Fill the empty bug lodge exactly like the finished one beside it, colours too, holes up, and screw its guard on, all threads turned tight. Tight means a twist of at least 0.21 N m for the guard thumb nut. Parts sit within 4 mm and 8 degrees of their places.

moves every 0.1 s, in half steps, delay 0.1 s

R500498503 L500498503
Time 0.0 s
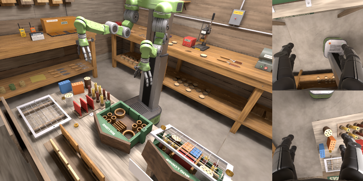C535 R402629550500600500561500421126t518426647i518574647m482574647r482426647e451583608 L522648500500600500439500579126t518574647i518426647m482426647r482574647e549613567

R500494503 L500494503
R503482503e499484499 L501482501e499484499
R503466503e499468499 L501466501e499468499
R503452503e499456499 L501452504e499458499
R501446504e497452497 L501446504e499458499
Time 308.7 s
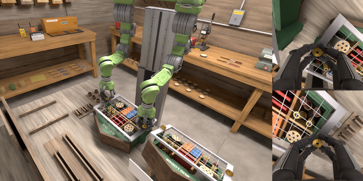C535 R463660452500600500401500511003t519491647i518510647m482510647r482489647e483604526 L522660396500600500402500518005t518510647i518489647m482489646r482511646e560594463

R500498500500508500500t500499500i500500499m500495500 L501498501500508500500m500504500r500496500
R501498501500546500500t500504498i500495497m500495498r500507497 L500500503500546500500m500505500r500496500
R501500501499588501500t500508496i500491495m500491495r500513495e501500501 L500498503500588500500t500499500i500501500m500502500r500498500
R501500501499608501500r500512496 L501498501499610501500t500496499i500506498m500504498r500496498
R501498501500612500500i500490496m500490495r500512496 L501500501501614501500t500493497i500512495m500509495r500491495
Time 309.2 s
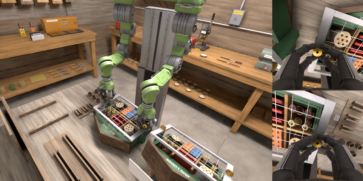C535 R463660452500600500414500552000t519494646i518507646m482508647r482492646e483604526 L522660396500600500418500557008t518512647i518488647m482493647r482507647e560595463

R500498500500614500500t500507497i500489495m500489495r500512495e499508496 L501500501500614500500t500490496i500515494m500513494r500487494e499522499
R499498501500612500500t500508497i500488495m500489495r500512495 L500498503500614500500
R500498503500612500500r500511495 L500498503500614500500t500495498
R500498503500614500500m500488495 L500498503500614500500
R499498501500614500500 L500498503500614500500t500495498
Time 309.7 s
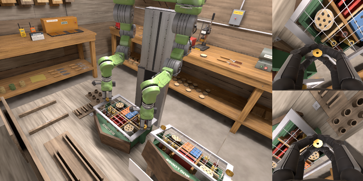C535 R463660452500600500501500600000t519494646i518506646m482507646r482495646e483607526 L522660396500600500509500600000t519506645i518493645m482495646r482506646e560600463

R499498501500612500500i500488494 L500498503500614500500m500512494
R501498501500612500500r500511495 L501498504500616500500
R501498501500612500500 L500498503500614500500i500511495r500487494
R501498501500612500500e499506496 L500498503500614500500e497520497
R501498501500612500500 L500498503500614500500
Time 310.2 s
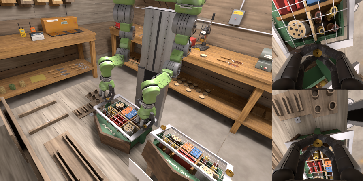C535 R463660452500600500586500551000t519494646i518506646m482507646r482495646e483611525 L522660396500600500591500542000t519506645i518494645m482495646r482506646e560603463

R501498501500614500500 L501498504500616500500
R500498500500614500500t499508496 L501498504500616500500
R500498500500612500500m500488494 L500498503500614500500
R501498501500612500500 L501498504499614499500
R500498500500612500500 L501498504499614499500
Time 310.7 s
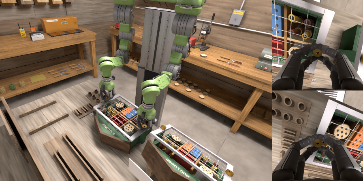C535 R463660452500600500588500452000t519494646i518505646m482507646r482495646e482614524 L522660396499600500581501442000t519506645i518494645m482495646r482506646e560608462

R500498500500612500500 L501498504501614499500
R499496501500612500500t500507497 L501498504501614499500
R499496501500612500500 L501498504500614500500
R500496500500612500500 L501498504500614500500
R499496501499612501500i500491496 L500498503500614500500r500487494
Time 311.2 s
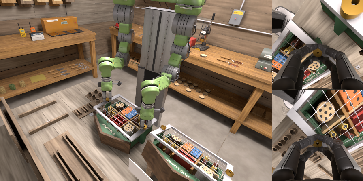C535 R463660452500600501503501400000t519496645i518503645m482504645r482497645e482618523 L522660396500600500490500400000t519506645i518494645m482495646r482506646e560611462

R500496503499612501500t499502499i500496498m500496498r500504498 L500498503500614500500t500498499i500505498m500506497r500492496
R500496503500604500500t499494500i500507500m500505500r500494500 L500498503500606500500t500505500i500496500m500496499r500502499
R500496500500568500500t499488501i500513501m500511501r500487501 L500498503500568500500t499510502i500490502m500489501r500509501
Rt499488501i500514502m500512502r500486502 L500498503500526500500t499510502i500489502r500509501
Rt500491501i500512502r500488502 Lt499508502i500490502m500490502r500508501
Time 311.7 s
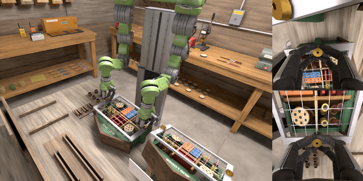C535 R462660451500600500430500429007t518488646i518510645m482511645r482490645e482621522 L522660396500600500420501440009t519513646i518488646m482489646r482511646e559613461

Rt500497500i500505501m500504501r500492501 Lt500502500i500496500m500496500r500504500
R503500503500500500500i500501500r500498500 Li500499500m500499500r500501500
Rt500501500i500499500r500502500 Li500501500
R500500503 Li500501500
R500500503500492500500 L501498501499492501500
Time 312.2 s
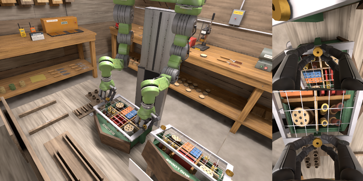C535 R463660452500600500429500429018t518483646i518517646m482517647r482482647e482621522 L522660396500600500420501440018t518517646i518483647m482483647r482517647e559613461

R500500503500454500500 L501498501499456501500
R501500501500412500500 L500498503500418500500e500496500
R501498501500392500500 L503500503500400500500
R501498501500388500500 L501500501500396500500
R501500501500388500500 L501500501500394500500
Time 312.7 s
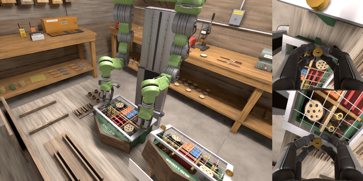C535 R463660452500600501486501401018t518483646i518517646m482517647r482483647e482619523 L522660396500600500467500405018t518517646i518483647m482484647r482516647e560613461

R500500503500388500500 L500496500500396500500
R500500503500388500500 L501498501500396500500
R501500501500388500500 L500498503500396500500
R501498501500388500500 L500500503500394500500
R501498501500386500500 L501498501500394500500e500496500
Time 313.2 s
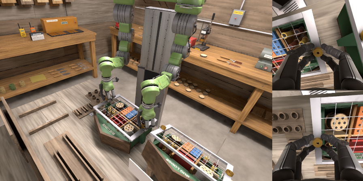C535 R463660452500600501577501437018t518483646i518517646m482517647r482483647e482616524 L522660396500600500559500419018t518517646i518483647m482484647r482516647e560609462

R501500501500386500500 L501498501500396500500
R501500501500388500500 L500498500500396500500
R500498503500388500500 L501500501500394500500
R500498503499388499500 L501498501500394500500
R501498501499388499500 L501498504500396500500
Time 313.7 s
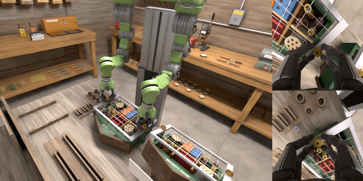C535 R463660452500600501594500534018t518483646i518517646m482517647r482483647e482613524 L522660396500600500600500503018t518517646i518483647m482484647r482516647e560606462

R501500501500388500500 L500498503499396501500
R501498501499388501500 L501500501499394501500
R500498503499388501500 L501500501500394500500
R501498501500388500500 L501498501500396500500
R500500503500388500500 L501498501500396500500
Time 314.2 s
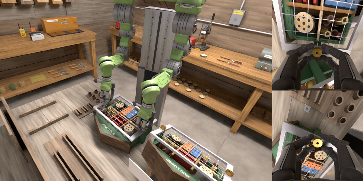C535 R463660452500600500518500598018t518483646i518517646m482517647r482483647e483609525 L522660396500600500554500584018t518517646i518483647m482484647r482516647e560602463

R500500503500388500500 L499498501500396500500
R500498500500388500500 L500498503500396500500e500494500
R501498501500386500500 L501498501499394501500
R501498501499386499500t500503500i500498500m500497500r500503500 L501500501500394500500t500498500i500504500m500503500r500497500
R500500503499388499500t500505500i500495500m500495500r500505500 L501500501500394500500t500495500i500506500m500505500r500494500
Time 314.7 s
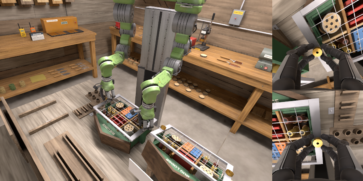C535 R463660452500600500425500566018t518483646i518517646m482517647r482484647e483605526 L522660396500600500462500592018t518517646i518483647m482484647r482516647e561599463

R500498503500396500500t500505500m500495500r500505500 L500498503499402499500i500506500m500505500
R500500503499434501500t500505500i500495500m500494500r500506500 L501498501499438499500t500495500i500506500m500505500r500494500
R501500501499474501500t500505500i500495500m500494500r500506500 Lt500495500i500506500m500505500r500494500
R501498501500496500500t500505500i500495500m500494500r500506500 Lt500495500i500506499m500505500r500494500
Rt500503500i500495500m500494500r500500499 Lt500495500i500506499m500505500r500495500
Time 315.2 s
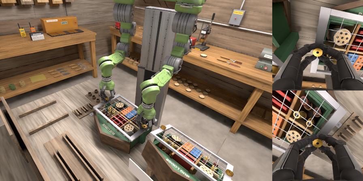C535 R463660452500600500401500511004t518491647i518510647m482509647r482490647e483602526 L522660396500600500418500558003t518510647i518491648m482491647r482508647e560596463

Rt500502499i500496498m500495498r500505498 Li500503499m500502500r500498499
R500500500500508500500t500506497i500491495m500491495r500510495 L501500504500506500500t500496498i500508497m500506497r500492497
R501500501500546500500t500509495i500487493m500487492r500515493 L501500504500542500500t500492497i500513495m500511495r500487495
R501498501499586501500i500490495r500512494 L501500501500582500500t500493497r500488495
R501498501499608501500t500507497i500492497m500490495r500510496 L501498501500602500500t500493497i500513494m500512495r500487494
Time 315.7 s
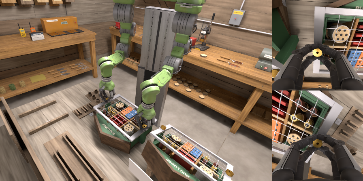C535 R463660452500600500406500533000t519493646i518506645m482506646r482494645e483603526 L522660396500600500432500573000t519505646i518495647m482495646r482504647e560596463

R501496501500612500500t500507497i500491496m500488495r500511495 L501498504501606501500t500493497i500513494m500511495r500488494
R501496501500612500500t500508497i500490496r500512495 L500498503500606500500t499492496i500514493m500512494r500487493
R500498503500612500500m500487494e500506497 L500498503500606500500e499520499
R500498503500612500500 L500498503500606500500
R500498503500612500500i500489495 L500496503500606500500
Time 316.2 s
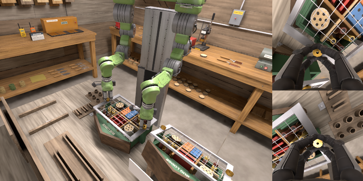C535 R463660452500600500479500598000t519494646i518506645m482507646r482495646e483606526 L522660396500600500522500598000t519503645i518496647m482497645r482502646e561600463

R501498501500612500500m500486494 L500496503500604500500
R501498501500612500500 L500498503500604500500
R500498503500612500500 L501496504500606500500
R500498503500612500500 L501496504500606500500
R501498501500612500500r500512494 L500498503500606500500
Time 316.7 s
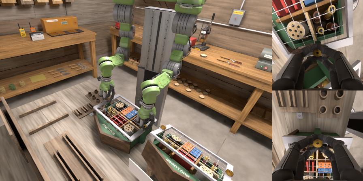C535 R463660452500600500573500568000t519494646i518506645m482507647r482495646e483610525 L522660396500600500593500537000t519503645i518496647m482497645r482502646e560604463

R501498501500610500500 L501496504500604500500
R500498503500612500500e499506496 L501496504500604500500e497518497
R500498503500612500500 L501498504499606499500
R501496501500612500500 L501496504499606499500
R501496501500612500500 L501496504500606500500
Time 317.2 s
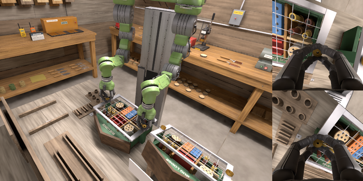C535 R463660452500600500596500473000t519494646i518506645m482506647r482495646e482613525 L522660396500600500584500445000t519503645i518496646m482497645r482503646e560608462

R501498501500612500500 L501496504500606500500
R500498503500612500500 L503496503500606500500
R500498503500612500500 L503496503500606500500
R501498501500612500500 L503496503500606500500
R501496501500612500500 L501496501499604499500
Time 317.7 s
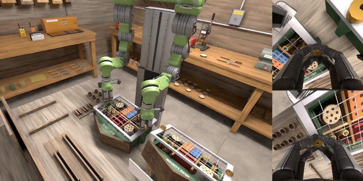C535 R463660452500600500526500404000t519494646i518505645m482506647r482495646e482617524 L522660396500600500502500400000t519503645i518497646m482498645r482504646e560611462

R500496503500612500500t499506497i500493497m500491495r500509496 L501496501499604499500m500510495
R500498503500612500500t499502500i500499500m500497499r500502500 L501496501500606500500t499500499i500505497m500503498r500495497
R501498501500604500500t500497500i500505501m500503500r500495501 L501496501500600500500t499512501i500490500m500488501r500510500
R501498501500566500500t500493500i500511502m500507500r500490501 L501496501500562500500t499520501i500480500m500479501r500520500
R501498501500526500500t500488499i500519501m500511499r500482500 L500496503500522500500t500520501i500479500m500477502r500521500
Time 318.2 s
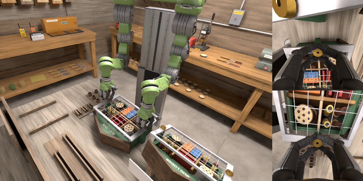C535 R463660452500600500436500423000t519490647i518507645m482510647r482495646e482621523 L522660396500600500422500438002t519510646i518492646m482493645r482508646e560613461

R503498503t499482499i500524500m500515500r500474501 Lt500513500m500484501r500516500
Rt500488500i500512500r500481500 Lt500504500i500493500m500494500r500506500
Rt500495500i500504500r500493500 Li500498500m500499500
Rt500501500i500498500r500501500 Lt500499500
Ri500498500 Lt500499500
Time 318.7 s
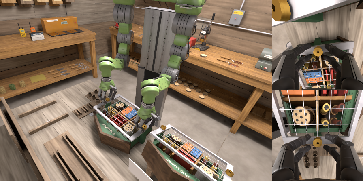C535 R463660452500600500432500427037t519474647i518527647m482525647r482472646e482621523 L522660396500600500419500441035t518526647i518474646m482474646r482526646e559614461

Rr500502500
R501500501500492500500 L501500501500492500500
R501500501500452500500 L501500501500452500500
R501498501500410500500 L501498501499410501500
R500498503500390500500 L501498501500388500500e501494501
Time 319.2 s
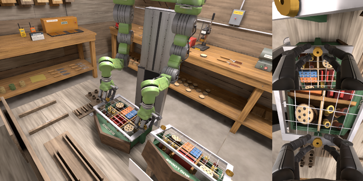C535 R463660452500600500451500413035t518475646i518525646m482525647r482474646e482620523 L522660396500600500436500424035t518525647i518474646m482475647r482525646e559613461

R500498503500386500500 L501500501500384500500
R499500501500386500500 L499500501500382500500
R500500500500384500500 L500500503500382500500
R500500500500384500500 L500498500500382500500
R500498500500384500500 L500498500500382500500
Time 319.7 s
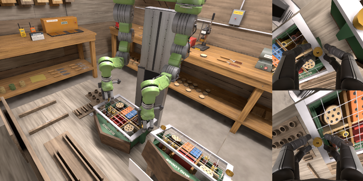C535 R463660451500600501551501414035t518475646i518525646m482525647r482474646e482617523 L522660396500600500536500407035t518525647i518474646m482475647r482525646e560610461

R500498497500386500500 L499500499500384500500
R502498496500386500500 L499500496500384500500
R502500496500386500500 L502498496500384500500
R504500496500386500500 L504498496500382500500e500494497
R507498499500386500500 L507498496500382500500
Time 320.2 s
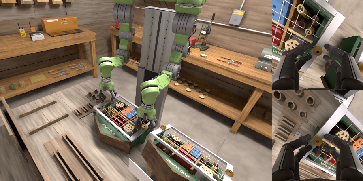C535 R463660450500600501600500502035t518475646i518525646m482525647r482474646e482614523 L522660395500600501599500488035t518525647i518474646m482475647r482525646e560606461

R510498499499386499500 L509498498500384500500
R511500503500386500500 L513500502500382500500
R511498506500386500500 L513498505499382499500
R511498509500386500500 L511498509499384499500
R510500510499386499500 L510498510499384501500
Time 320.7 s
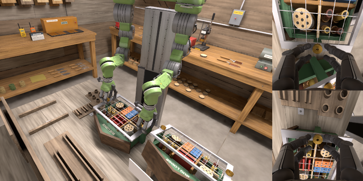C535 R465660450500600501548500588035t518475646i518525646m482525647r482474646e482610524 L524660394500600500557500582035t518525647i518474646m482475647r482525646e560603462

R507500513499386499500 L508500512499384501500
R504498516499386501500t500502500i500497500m500496499r500502500 L506500516500384500500t500497500i500502500m500503500r500498500
R501498518499386501500t500504500i500495500m500494499r500508500 L502498517500384500500t500495500i500504500m500505500r500496500
R499500517500392500500t500504500r500504500 L499498517500390500500t500495500i500504500m500505500
R500500511500432500500t500504500i500495500m500496500r500504500 L498498513500430500500t500495500i500504500m500505500r500496500
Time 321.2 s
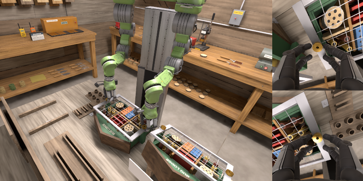C535 R466660454500600500448500585029t518478646i518522646m482521646r482478646e483606528 L525660398500600500456500590029t518521647i518477646m482478647r482523646e562598465

R500500506500474500500t500504500i500495500m500496500r500504500 L500500506500474500500t500496500i500504500m500505500r500496500
Rt500501500i500499500m500499500r500501500 Lt500499500i500499500r500496500
R500498500500508500500t500503499i500494498m500496499r500505499 L503500500500508500500t500499500i500501500m500501500r500499501
R503498494500548500500t500507498i500489496m500491497r500509497e499500499 L506498495500548500500t500495498i500506498m500504498r500497499e500514497
R509500489500592500500t500509497i500487495m500489496r500511496 L506498489500590500500t500492497i500511497m500509497r500492497
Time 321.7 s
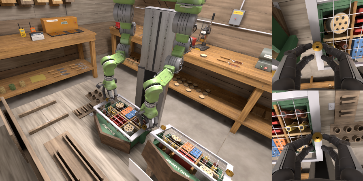C535 R466660454500600500436500577023t518480647i518519646m482517646r482483646e484605529 L526660398500600500444500583025t518519647i518478647m482483647r482519647e563597466

R508500485500612500500 L505498485500612500500t500490496i500514495m500512495r500489495
R508498485500616500500t500508497i500487496 L502498485500616500500m500509497
R502498485500616500500t500509497i500485495m500497499r500503499 L499498484500616500500t500490497i500513496r500495498
R496498484500616500500 L496498484500616500500r500498500
R492498486500616500500i500486495 L491498487500616500500
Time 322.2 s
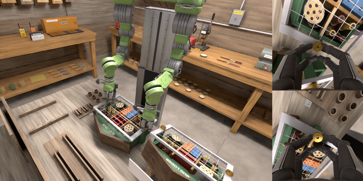C535 R467660450500600500532500595022t518482646i518519646m482507642r482492642e483608525 L526660394500600500541500591021t519518646i518480646m482494642r482509642e561601463

R489498488500616500500m500499500 L488498490500616500500
R488498490500618500500e498506489 L485498492500618500500e491520487
R485498492499618501500 L485498495500618500500
R483498497500618500500 L483498499500618500500t499492497i500510497m500498501r500502501
R483498499500616500500 L483498497499616501500m500499501r500501501
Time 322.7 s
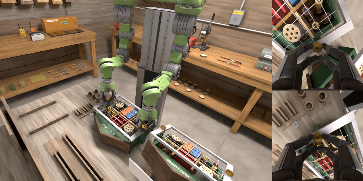C535 R463660448500600500599500517022t518481646i518520646m482507643r482493642e482611521 L522660392500600500600500508020t520517647i518481646m482494643r482508643e559605459

R483500499500616500500 L483498499499616501500m500498501r500502501
R484500504500616500500 L484500504500616500500t499493497i501508497
R485500511500616500500 L484498509500616500500t499493498i501508498
R489502518501618499500t501507498i499490497r500501500 L485498514500616500500t499495498i501506498
R496500523501618499500t501503499i500498500m500499500 L494498520500616500500t500498500i500503500
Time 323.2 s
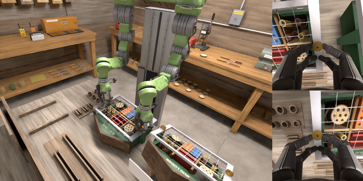C535 R459660448500600500563500422021t517481647i518518646m482507643r482493642e481615520 L518660393500600500555500417022t519518647i518480646m482492644r482510644e558608458

R499498523500610500500t500500499i500502501m500501500r500499500 L498498521500610500500t501500500i500501500
R502500514500568500500t500499500i500502500m500502500 L501498516500570500500t501500500i500500499m500499500r500501500
R503500506500526500500t500499500i500502500m500503500r500498500 Lt500501499i500499499m500498500r500502500
Rt500498500i500502499m500503500r500497500 L501500501501504501500t500501499i500497500m500497500r500503500
Rt500495500i500505500m500508501r500491501 Lt499504499i500494500m500491501r500508501
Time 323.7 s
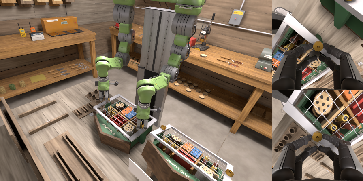C535 R458660452500600500504500400027t517479647i518521647m482509643r482491643e481618522 L517660396500600500495500400026t519521647i518479646m482491644r482512644e558611460

Ri500504500m500512503r500488503 Lt499505500m500488502r500510502
Rt501498500i500502500m500512503r500489503 Lt499503500i500498500m500488502r500510502
Rm500509502r500492502 Lm500492502
Rm500505501r500495501 Lm500495501r500504501
Rt500503500i500498500m500499501r500501501 Lt500497500i500501501m500501501r500499501
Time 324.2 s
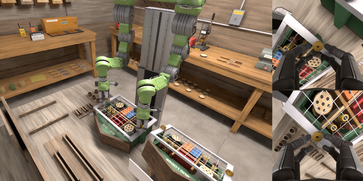C535 R458660451501600500505500400034t518475647i518525646m482523646r482478646e481618522 L517660396500600500495500400034t518525647i518475646m482477646r482523646e558610460

R500498500500498500500t500509500i500492500m500492501r500508501 L501498501500498500500t500492500i500507500m500508500r500492500
R500500500500496500500t500504500i500497500m500498500r500501500 L499498501500496500500t500489500i500511500m500510500r500490500
Rt500507498i500489497m500490497r500510497 Lt500495499i500509498m500508498r500492498
Rt500515494i500480492m500481492r500519492 Lt500488495i500517493m500516493r500484493
R501498501t500523489i500469485m500471485r500530485 Lt500480489i500528485m500525486r500475486
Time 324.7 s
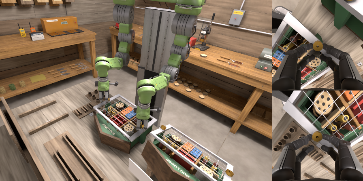C535 R458660451501600500507500400023t518480647i518519646m482515645r482485645e481618522 L517660396500600500497500400022t518519647i518481647m482486645r482514645e558610460

Rt500523489i500469484m500477487 Lt500477489i500530485m500524487r500476487
Rt500519492i500475489m500489495r500511495 Lt500475489i500531485m500520490r500480490
Rt500516494i500479492m500492498r500507498 Lt500476489i500531484m500519490r500481490
Rt500514495i500482493m500495499r500504499
Rt500512496i500485495m500498500r500502500
hold
R501498501500504500500m500497499 L501498504499502499500
R501498504500524500500 L501498507499524499500
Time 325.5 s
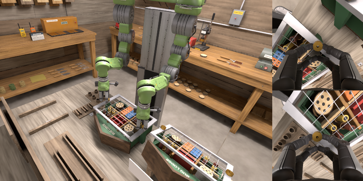C535 R458660451500600500506500400021t519481646i518518646m482506643r482493643e481618522 L517660396500600500497500400019t518518646i518483645m482495642r482505642e558610460

R501498510500546500500t500514495i500483494m500495498r500505498 L501498510500546500500
R502498511500558500500t500517494i500481492m500492496r500508496 L502496511500558500500
R502498511500560500500t500518493i500477490m500489494r500511494 L505496512500560500500
R504498510500560500500t501520491i500474487m500486492r500514492 L505498512500560500500
R504500510500560500500t501522490i500470486m500484491r500516491 L507498510500560500500
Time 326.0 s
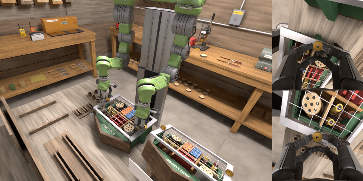C535 R459660453501600500463500407021t517481647i518518646m482506642r482494642e482619523 L518660398500600500455500411020t519518646i518483645m482495642r482505642e559612461

R505498509500560500500t501525488i500468483m500481489r500519489 L507498510500560500500
R507498507500562500500 L508498509500560500500
R508500509500562500500 L510498507500562500500
R507498507500558500500 L508498506499558499500
R504498504500538500500 L504498504499538499500
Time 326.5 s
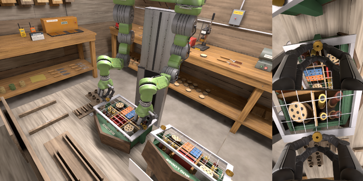C535 R460660455500600500421500439020t516482646i518518646m482505642r482495642e482621525 L520660400500600500415500447021t520519646i518482646m482495642r482505642e560614463

R506498497 Li501532484
R504498496 L498498507501504501500i501532484
Rt503524489i499468484 Li502532484
Ri498468484 Li502532484
Ri498469484 Li502532484
Ri498469484 Li502532484
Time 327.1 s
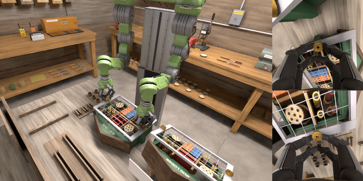C535 R460660456500600501414501448019t516482646i518517646m482505642r482495642e483622525 L520660399500600500410500457020t520518646i518482646m482495642r482505642e560614463

Ri498469484 Li502532484
Rt502518492i498476489m500486492r500514492 Lt498482492i502525489m500515492r500485492
Rt501506498i499491497m500495498r500505498 Lt499494498i501509497m500505498r500495498
R504496496t500499500i500501500m500501500r500499500 L497498506t500501500i500499500m500499500r500501500
Rt500499500i500501500m500501500r500499500 Lt500501500i500499500m500499500r500501500
Rt500499500i500501500m500501500r500499500 L498498504t500501500i500499500m500499500r500501500
Rt500499500i500501500m500502500r500498500 Lt500502500i500499500m500498500r500502500
Rt501495500i500505500m500508501r500492501 Lt500505500i500495500m500492501r500508501
Rt502494500i500506500m500513503r500487503 Lt499506500i500494500m500487503r500513503
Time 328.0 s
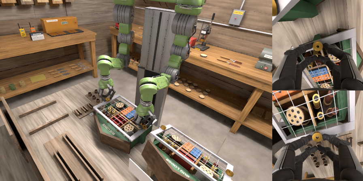C535 R460660455501600500414500449026t516478647i518520646m482508642r482492642e483622525 L520660400500600500410500457026t520522647i518479646m482492643r482508642e560614463

Rt502497499m500513503r500487503 Lt499503500m500487503r500513503
Rt501500500i500501501m500510503r500490503 Lt499500500i500499500m500490503r500510503
hold
R501496501t500501500i500499500m500503501r500497501 L501496501t499499500m500496501r500503501
R501486501 L501486501r500502500
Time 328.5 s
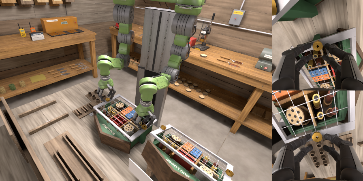C535 R460660455501600500414500449035t518474647i518525647m482523646r482477646e483622525 L520660400500600500410500457035t519526647i518474646m482477646r482523646e560614463

R501470501500498500500m500502500r500499500 L501470501500498500500
R503450503500486500500r500499500e497492494 L500448503500486500500r500501500e495484491
R504432504500470500500t500497500i500503500m500504500r500496500 L503430506500470500500t500503500i500497500m500497500r500503500
R514420512500454500500t500492500i500509500m500509500r500491500 L514420515500454500500t500508500i500492500m500491500r500509500
R526416525500446500500t500488500i500513500m500512500r500487500 L524418526501446499500t500512500i500488500m500487500r500513500
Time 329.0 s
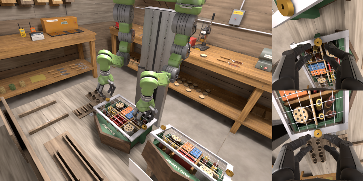C535 R461650455500600500420500440035t518474646i518525647m482526646r482475646e482616524 L520650400500600500415500448036t518526647i518474646m482475647r482525646e559610462

R530418527499446501500m500510500 L529420531501446499500m500490500
R530426524499452501500 L527430529500450500500
R522446518500464500500 L519450521500462500500
R512468510500478500500 L511470512501478499500
R504486502500490500500 L504486504501490499500
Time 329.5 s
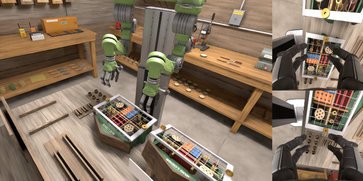C535 R468631462500600500454499411059t518463646i518537647m482538646r482462646e484597531 L526631407500600499446499416059t518538647i518463646m482463647r482538646e563596468

R501496499
hold
R501498501500500500500
L501498504
hold
